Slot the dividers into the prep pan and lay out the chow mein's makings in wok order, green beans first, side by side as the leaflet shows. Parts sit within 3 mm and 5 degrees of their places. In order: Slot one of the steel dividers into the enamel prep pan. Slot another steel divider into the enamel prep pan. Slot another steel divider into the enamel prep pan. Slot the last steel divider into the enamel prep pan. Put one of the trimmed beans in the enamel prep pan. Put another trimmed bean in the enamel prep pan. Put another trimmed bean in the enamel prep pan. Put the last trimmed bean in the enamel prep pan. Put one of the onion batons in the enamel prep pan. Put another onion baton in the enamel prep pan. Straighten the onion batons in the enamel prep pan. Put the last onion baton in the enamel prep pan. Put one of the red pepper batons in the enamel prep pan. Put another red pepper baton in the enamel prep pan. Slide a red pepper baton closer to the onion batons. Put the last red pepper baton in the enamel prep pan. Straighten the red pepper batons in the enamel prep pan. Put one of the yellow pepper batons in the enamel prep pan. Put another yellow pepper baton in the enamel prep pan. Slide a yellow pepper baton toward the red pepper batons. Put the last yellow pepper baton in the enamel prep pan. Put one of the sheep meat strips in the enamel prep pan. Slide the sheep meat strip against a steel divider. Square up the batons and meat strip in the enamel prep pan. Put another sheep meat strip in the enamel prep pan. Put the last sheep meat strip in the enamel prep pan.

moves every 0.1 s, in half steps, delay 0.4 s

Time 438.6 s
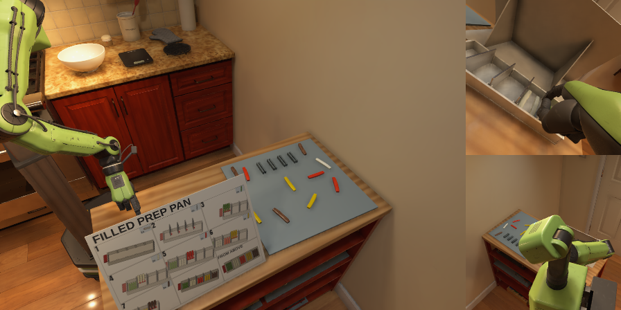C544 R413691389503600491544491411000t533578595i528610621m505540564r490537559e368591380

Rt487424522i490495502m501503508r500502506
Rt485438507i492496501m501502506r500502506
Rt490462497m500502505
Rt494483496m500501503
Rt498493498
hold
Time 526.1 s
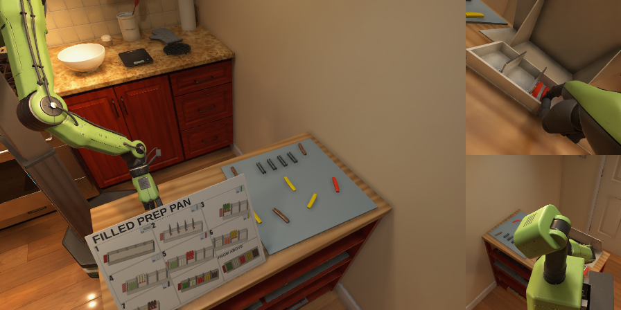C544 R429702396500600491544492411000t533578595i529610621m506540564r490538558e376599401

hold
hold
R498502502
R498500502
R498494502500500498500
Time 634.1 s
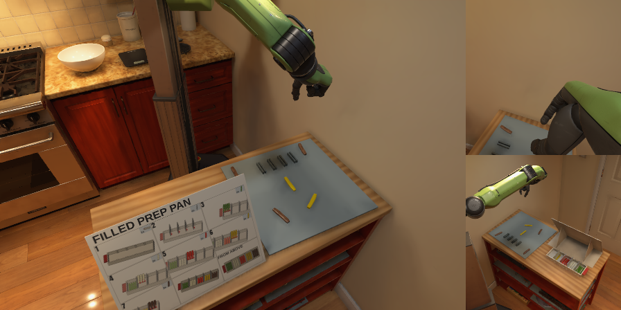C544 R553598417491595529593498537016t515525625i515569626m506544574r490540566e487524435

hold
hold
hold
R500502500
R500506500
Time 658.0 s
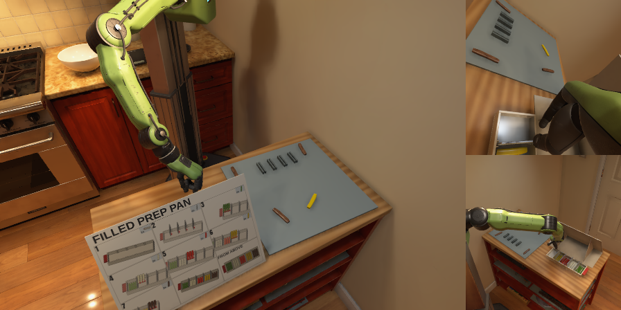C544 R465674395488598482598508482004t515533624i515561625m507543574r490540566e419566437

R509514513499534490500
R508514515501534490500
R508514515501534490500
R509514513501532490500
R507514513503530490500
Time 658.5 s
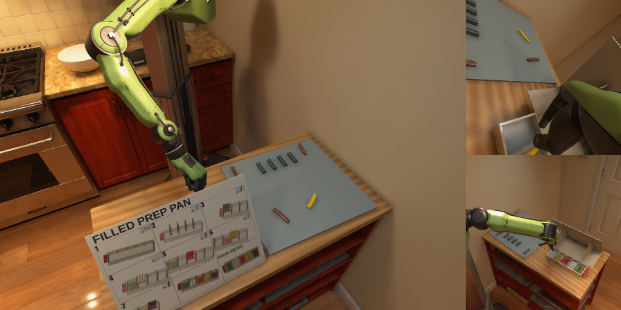C544 R467679399489598485587502451004t515533624i515561625m507543574r490540566e413573441

R507512511503528490500
R507510509503524492500
R505508509503520494500
R503506506500514496500
R504504504500510496500
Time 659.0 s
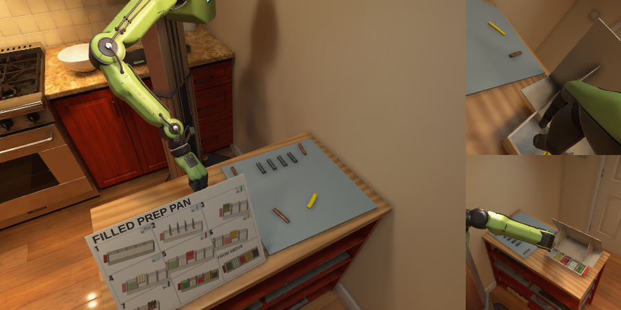C544 R469683402495599489569496427004t515533624i515561625m507543574r490540566e409582447

hold
hold
R500500500500500500500
hold
B500500499
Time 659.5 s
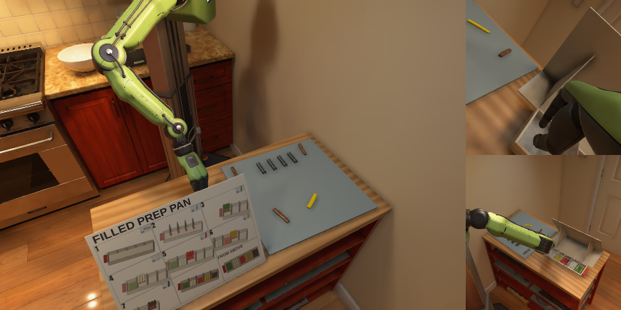C544 R471684404498600491559494419004t515533624i515561625m507543574r490540566e409586449

B500500489
B500500471
B500500455
R496500502 B500500449
R496500500 B500500453
B500500467
R504498500
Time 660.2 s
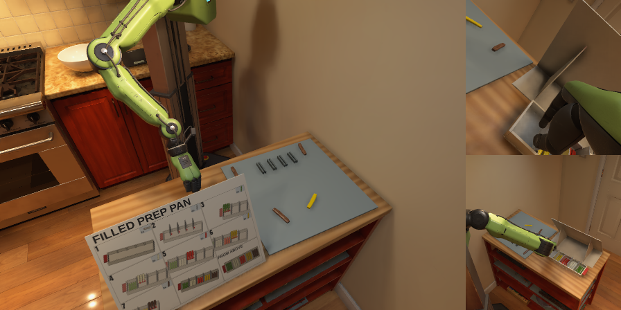C544 R459684403497600492552495415004t515533624i515561625m507543574r490540566e400586453

hold
R504500500
hold
hold
hold
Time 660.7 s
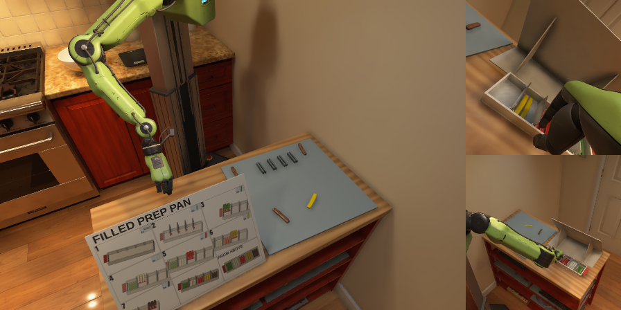C544 R443684403496600492544494410004t515533624i515561625m507543574r490540566e390586458

Rt506502500i500504501m500500502
Rt530515496i499528501m499502518r500499508
Rt546532483i503557492m496534548r498511537
Rt544547467i508567479m496587541r495555553
Rt518553457i509554472m495601512r493598527
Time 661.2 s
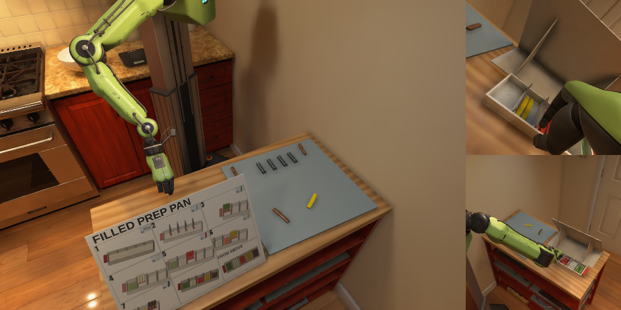C544 R443684403496600492544494410004t516534624i515561625m507543574r490540566e390586458

Rt493544464i509529478m502574485r495589499
Rt489525478i505508493r498551481
Rt496508492m503509492
Rt499496506i502493507m501474515r500495504
Rt493488514i502481515m500418512r503444518
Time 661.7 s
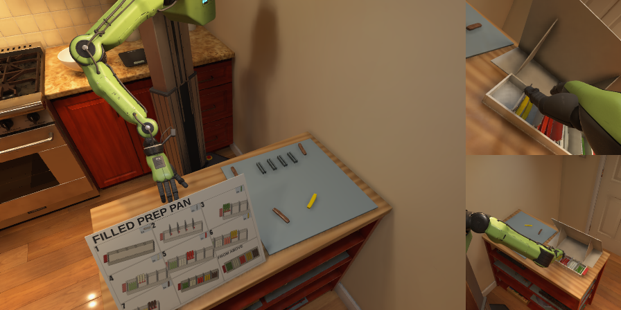C544 R443684403496600492544494410032t565594582i524639602m502642613r483626613e390586458

Rt483482518i502476517m501394473r506404492
Rt476480513i502480512m501422444r506411452
Rt482489506r504453439
Ri500493503
Rt498497502m500500493
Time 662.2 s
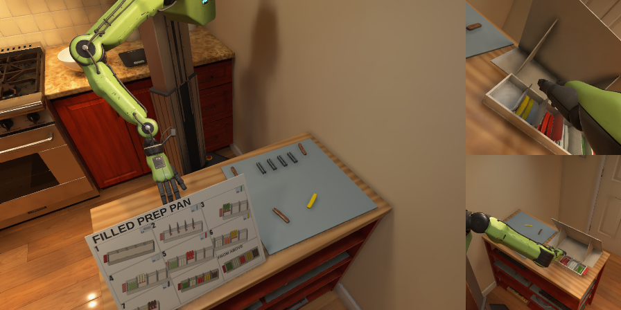C544 R443684403496600492544494410000t551592588i528624614m504569619r486584620e390586458

Rt500497502m500501494r500501497
R500506500t500497501
R500516500
R502532500498500498500t499499499
R506548501
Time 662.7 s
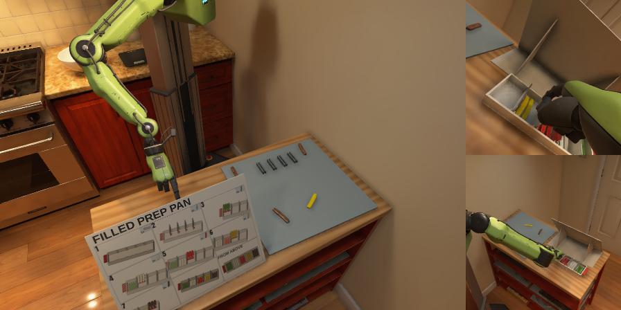C544 R443684403496600492544494410000t533580595i529610621m505540566r490537559e390586458

R506556501498500498500
R506556501
R504548500
R504534500
R502520500
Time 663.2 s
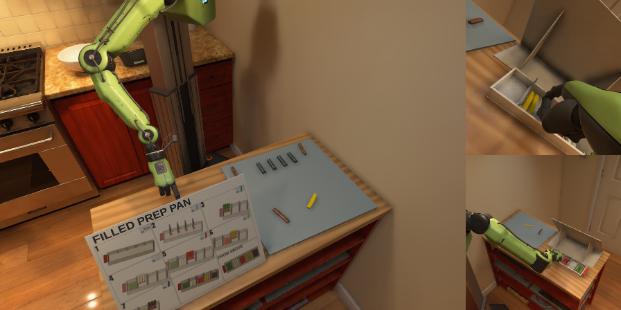C544 R444694403498600490544492410000t532578594i529610621m505540564r490538559e393599466

R502508500500500500500
hold
hold
R498502502
R494502501
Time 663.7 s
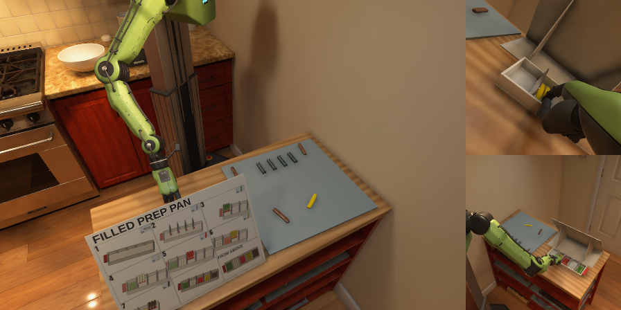C544 R445702403498599490544492411000t532578594i529611621m505540564r490538559e398608471

R492500501
R490500503
R488502501i499498501
R488502501
R490500501
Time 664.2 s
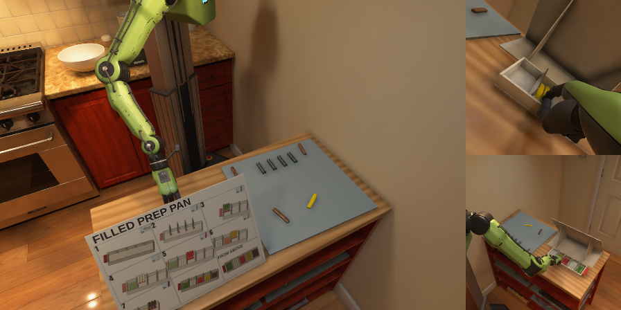C544 R444702402498599490544491411000t532578594i529611621m505540564r490538559e398608470

R490502501i499497501
R490502501
R492502501i499497502
hold
Ri499496502
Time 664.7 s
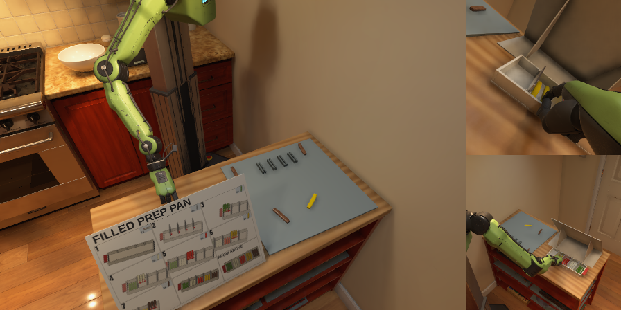C544 R442702402498599490544492411000t532578594i529611621m505540564r490538559e397607470

R498502504i499499500
R498500504i499498500
R497496506
R497488506i499497501
R498480504
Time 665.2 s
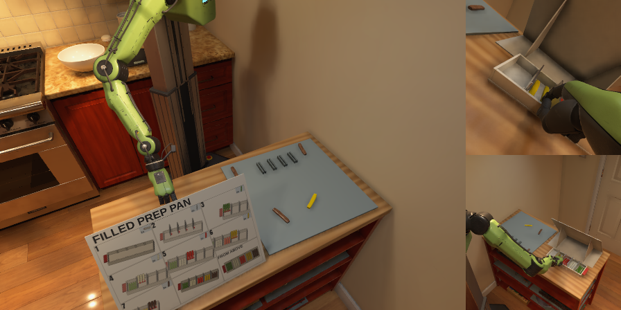C544 R441702401498599490544491411000t532578594i529610622m505540564r490538559e397607470

R500470502i501500500
R500464502i501502499
R500462500502500500500
R500462500
R500476502
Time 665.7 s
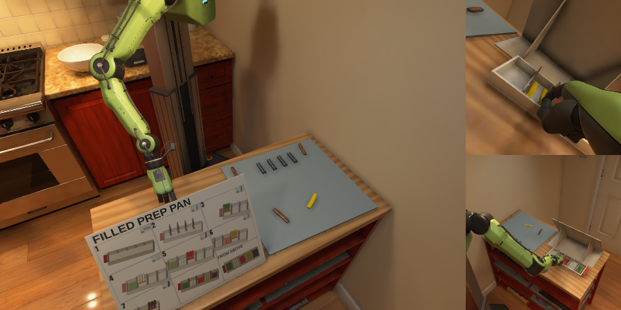C544 R441698402498600490544492410000t532578594i528608622m505540564r490538559e394602468

hold
R500498502
hold
hold
Rt500493508i498500501m500500501
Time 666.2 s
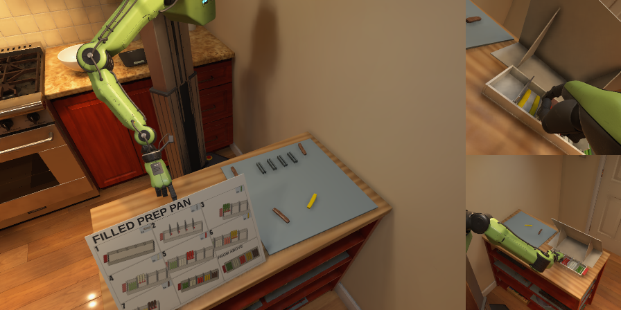C544 R441691402498600492544493410000t532578594i529610621m505540564r490538559e391594463

Rt497473524i493499502m500501504r500500501
Rt490436532i491497502m501502507r500501503
Rt487425522i491495502m501501506r500502506
Rt486438507i493496501m500502507r500502506
Rt490463496i495498500m500502505
Rm500502503
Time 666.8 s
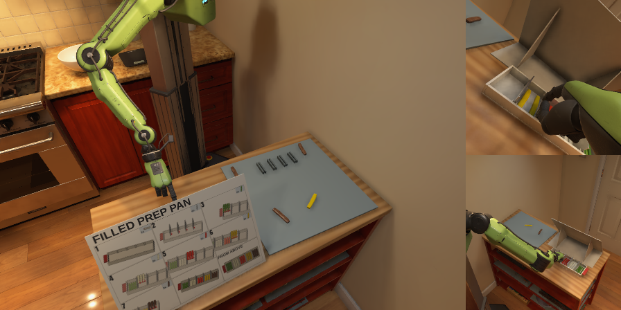C544 R441691402498600492544493410000t531564610i525610622m505541566r490538560e391594463

hold
hold
R500490500500498502500t500502501i500495502
R498478498500498504500t500511501i500483502
R500468500500500504500t500511501i500483501
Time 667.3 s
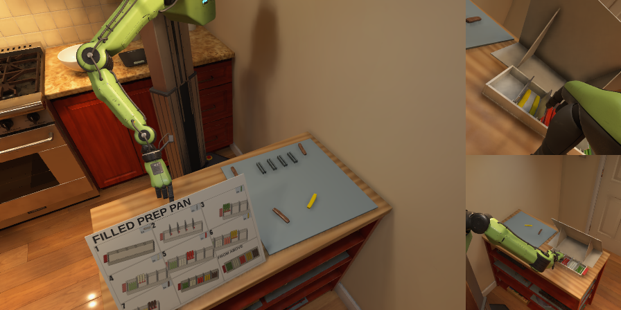C544 R441691402498600492544493410070t515489623i515605624m506543574r490540566e391594463

R500466502502500504500t500513501i500488500
R502472502502500504500i500490500
R502480504i500487500
Rt500503498i500488500
R500496502t500507499i500488500
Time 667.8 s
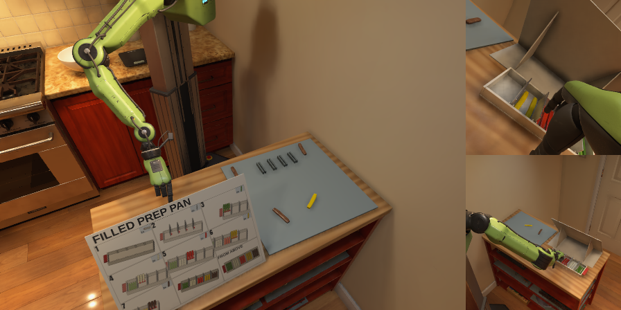C544 R441686402495600492544495411054t515497624i515589625m506544574r490540566e390585458

Rt500510500i500495500
Rt500511500i500495500
Rt500511500i500497500
Rt500511500 B500500504
Rt500502499i500495499 B500500515
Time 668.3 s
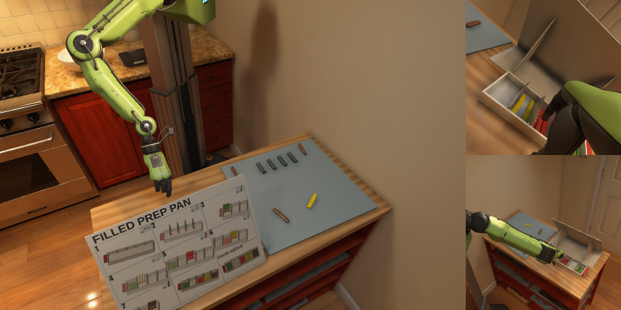C544 R441682402493600492544496411035t515508624i515573626m506544574r490540566e390581455

Rt501514497i502484496m500500498r500500498 B500500531
Rt500501500i500499500m499500500r500500501 B500500546
R504500500t501511498i501492498m500500499r500500499 B500500557
Rt499498501i498509502m500500501r500500501 B500500565
R502498502i499507501 B500500569
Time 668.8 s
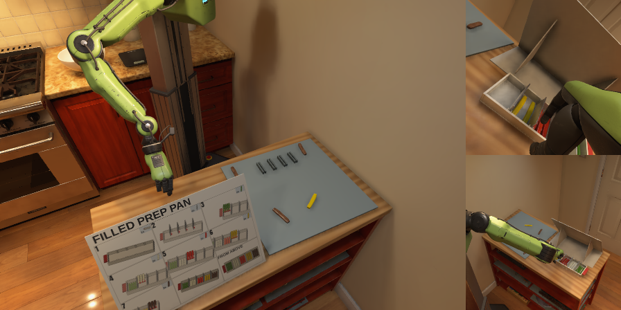C544 R445682402494600492547496412019t515521624i515567625m506544574r490540566e395581453

R502498502 B500500569
B500500564
B500500556
R498500500 B500500544
B500500530
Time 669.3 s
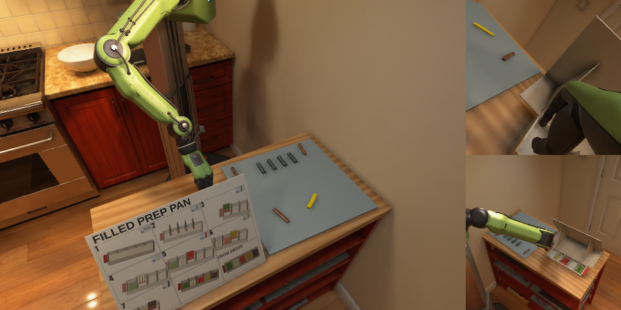C544 R482682405496600491566496425014t515526624i515567625m506544574r490540566e423581443

B500500513
R496500498
R496500498500500500500
hold
hold
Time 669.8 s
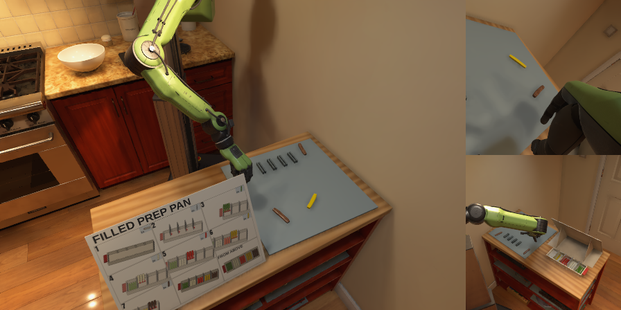C544 R508682413497599490578496438016t515525624i515569625m506544574r490540566e440581440

hold
R507490495500496500500
R513478487498492500500
R524464483498486502500
R538454480500480504500
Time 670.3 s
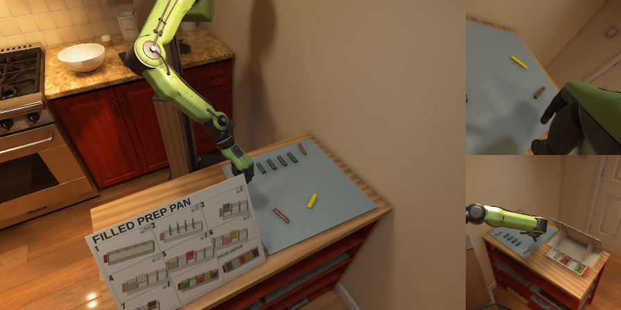C544 R507682413497599490578496437016t515525624i515569625m506544574r490540566e439581440

R547452479506474503500
R550456481510470503500
R544460483514470504500
R534464482520474504500
R530460483522476504500
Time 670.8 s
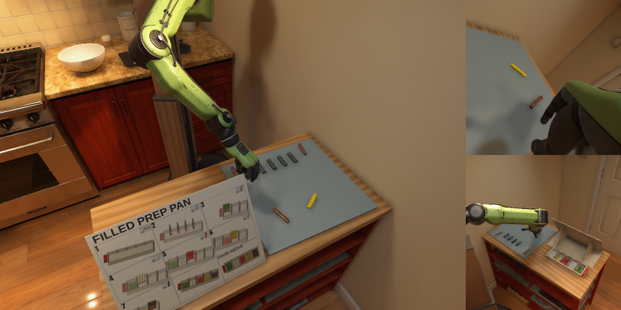C544 R514674408497599490585497448016t515525624i515569625m506544574r490540566e451567433

R532454487522480502500
R538446486523494494500
R544440483525508489500
R546436481524516485500
R546436481522520480500
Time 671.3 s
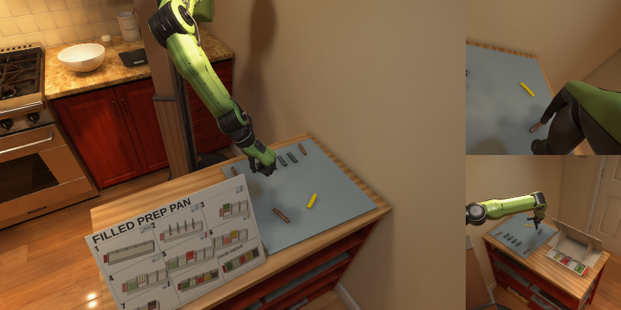C544 R525663404494600505596507472016t515525624i515569625m506544574r490540566e467555431

R548434483523520478500
R552430484520520480500
R556426484518518482500
R560422489516516484500
R561418491511512489500
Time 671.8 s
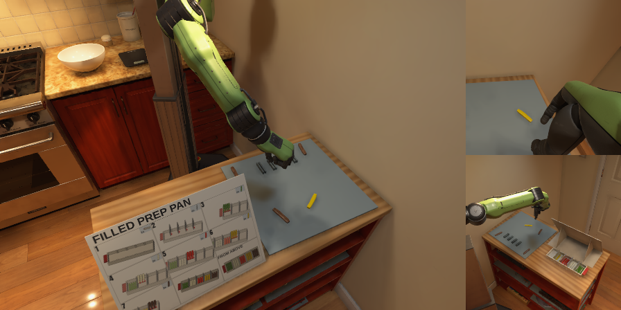C544 R538646400509596527593501463016t515525624i515569625m506544574r490540566e468553431

R561418493506508497500
R559420496504504502500
R554428500502502504500
R546440503501502506500
R536450504501502506500
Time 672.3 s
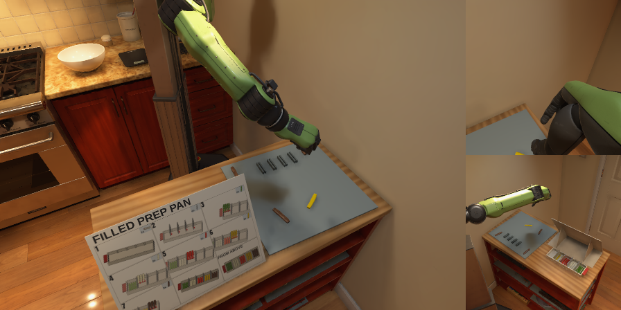C544 R554624397526589538587495450016t515525624i515569625m506544574r490540566e474546431

R526464503500500504500
R518476504500500502500
R508488503500500502500
hold
R500500500
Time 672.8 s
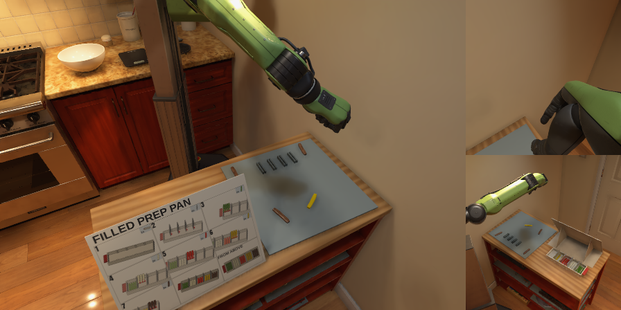C544 R566608397523589539586500448016t515525624i515569625m506544574r490540566e484537434

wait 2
R500504502
R500510502e500512500
R500518500e500522500
R500526500e500528500
R502532500e500532500
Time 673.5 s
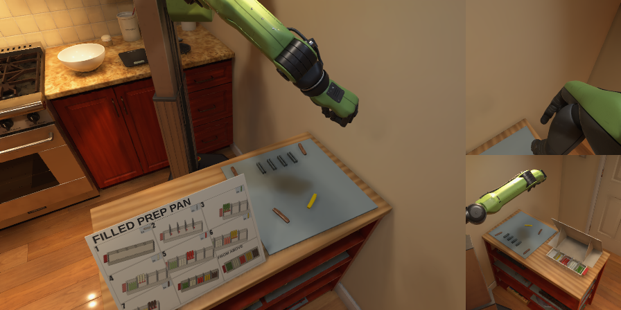C544 R569605397522590539586501448016t515525624i515569625m506544574r490540566e487535435

R500540500e500538500
R500546500e500542500
R500552500e498546500
R502548500e500544500
R502544500e500544500
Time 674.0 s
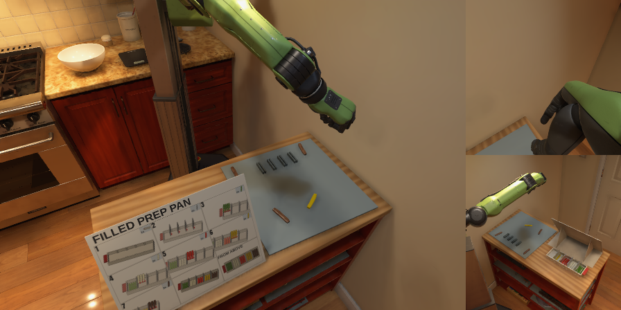C544 R569611397522590539586501448016t515525624i515569625m506544574r490540566e487541435

R502544500e500544500
R500546500e498544500
R500546498e498544500
R500544498e500544500
R502544500e500544500
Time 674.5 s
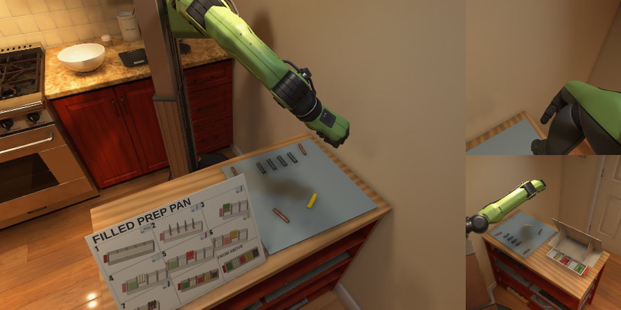C544 R569625398522590538585501448016t515525624i515569625m506544574r490540566e487556435

R502544500e500544500
R502544500e500544500
R502544500e500544500
R500546500e500544500
R500546498e500544500
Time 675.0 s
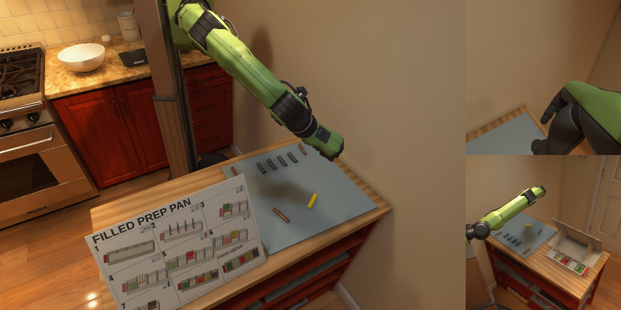C544 R568638398522590538585501448016t515525624i515569625m506544574r490540566e486568435

R500546498e500544500
R502544500e500544500
R502544500e500544500
R502544500e500544500
R502546500e500544500
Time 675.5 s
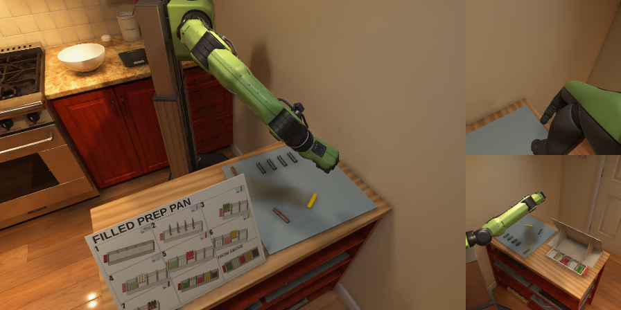C544 R568651397522590538585501448016t515525624i515569625m506544574r490540566e486581435

R500544500e500544500
R500544498e500544500
R500544498e500544500
R502546500e500544500
R502544500e500544500
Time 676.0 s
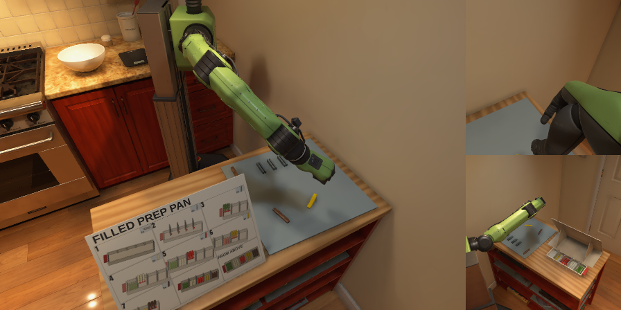C544 R569663398522590538585501448016t515525624i515569625m506544574r490540566e486593435

R502544500e500544500
R500544500e500544500
R500540500e500542500
R500532498e500540500
R502524500e500532500
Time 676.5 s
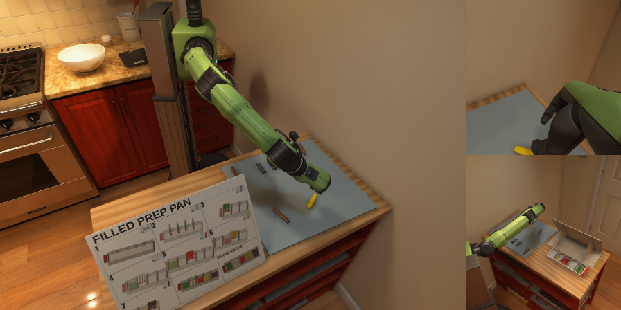C544 R569675398522590538585501448016t515525624i515569625m506544574r490540566e487606435

R500518502e500520500
R500510502e500512500
hold
hold
hold
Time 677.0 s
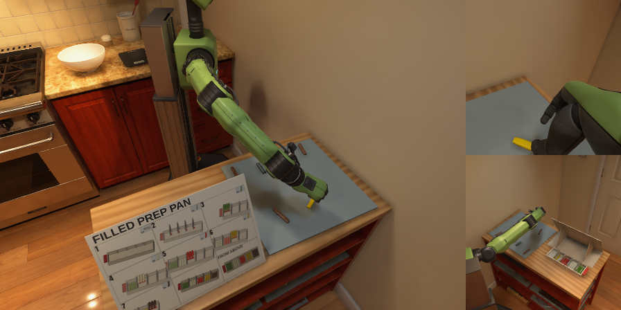C544 R569684397522590539586501449016t515525624i515569625m506544574r490540566e487615435

R500512500496500502500
R500524500492500503500
R502536500487500507500
R504546498483502508500
R504548500483502510500
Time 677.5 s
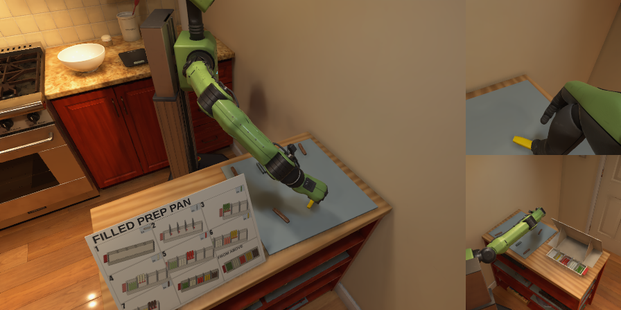C544 R569685397522590539586501449016t515525624i515569625m506544574r490540566e487616435

R502544500483500510500
R500534500487500507500
R500524502491500505500
hold
R500504502
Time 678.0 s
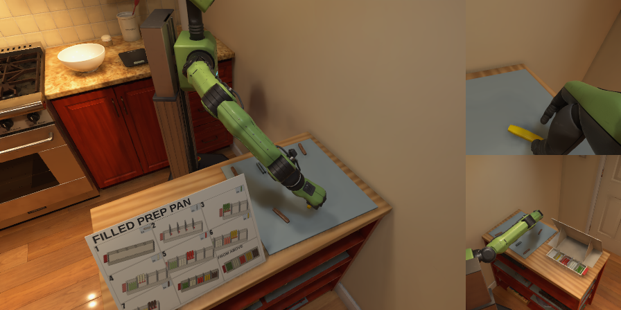C544 R569697397515595526585500448016t515525624i515569625m506544574r490540566e492617436

hold
hold
Rt500504500i500495500
hold
hold
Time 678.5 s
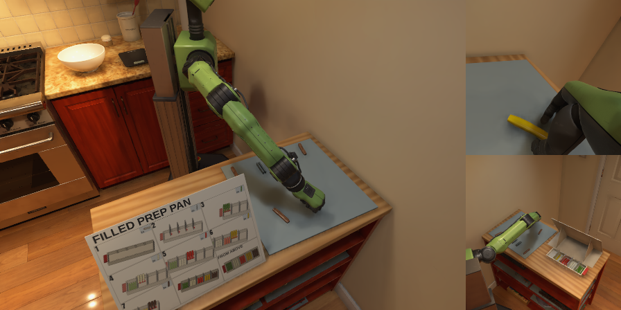C544 R569701397512597520585500448016t515525624i515569625m506544574r490540566e493617437

Rt500504500i500494500
hold
Rt500503500i501494500
Rt500503500i501493499
Rt500503500i501493499
Rt500503500i500494500
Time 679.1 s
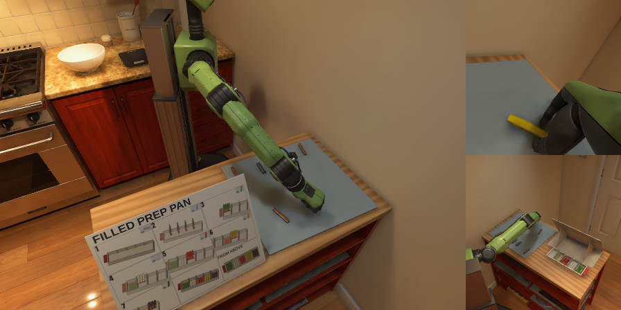C544 R569701397513597520585500448008t515530624i515563626m506544574r490540566e493617437

Rt500504500
Rt500502499i500498499
Rt500507498i501495497m500500497r500500497
hold
R500502500t500508498i501493498m500500497r500500497
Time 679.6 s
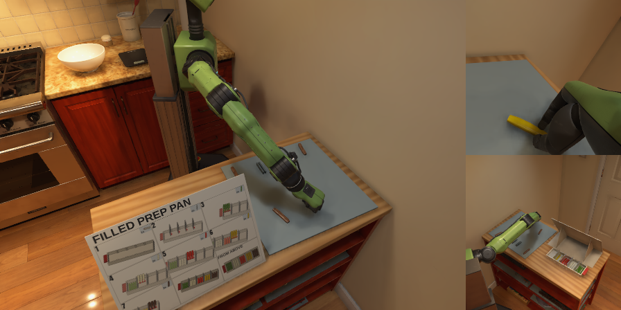C544 R569701397512597520585500448002t515533624i516556626m506544574r490540566e493617437

Rm500500497r500500497
Rm500500497
Rm500500497r500500497
R500500500
R500490500m500500497r500501498e498490500
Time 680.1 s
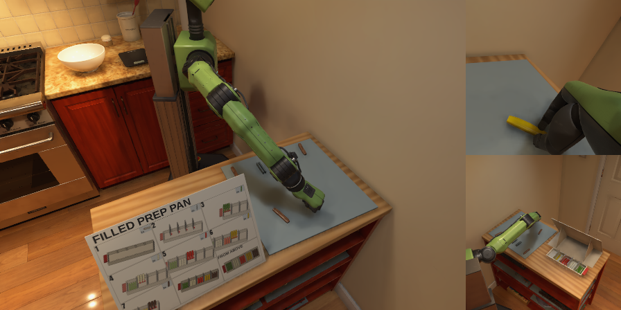C544 R569701397512597521585500448001t515534624i516555625m506544570r490540562e493617437

R500476500t500507498i501495498m500500497r500501498e498474500
R500462502t501505499i501496499m500500498r500501499e498462500
R498452502m500500501r500501500e498458500
R498444502r500500501e496454500
R500448502t501504499m500500502r500500502e498456500
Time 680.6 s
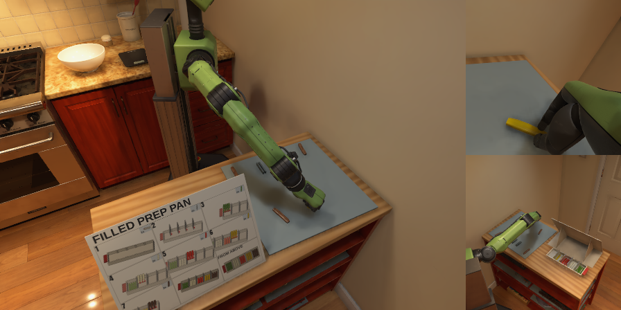C544 R569698396512597521585500448001t515534624i516555625m506544566r490541559e493614437

R498452502e500456500
R498454502e500456500
R498452502e500456500
R498454502e500456500
R498454504e500456500
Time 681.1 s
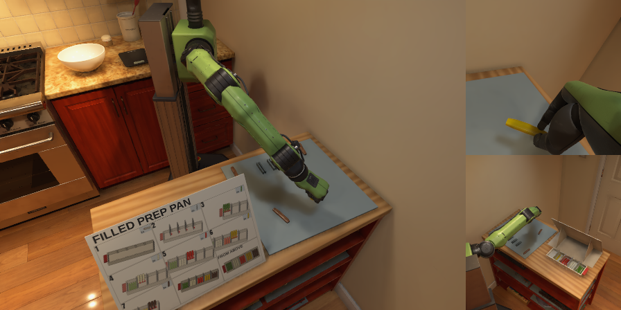C544 R569685396513597521586500449001t515534624i517556626m506544567r490541560e493602437

R498456504e500456500
R498454502e500456500
R498454502e500456500
R500454502e500456500
R500460502e500458500
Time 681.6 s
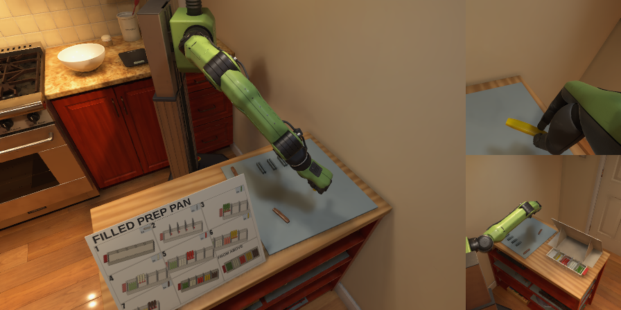C544 R569672396513597521586500449001t515534624i517556626m506544568r490541560e493590437

R498472502e502464500
R500484502e500480500
hold
hold
hold
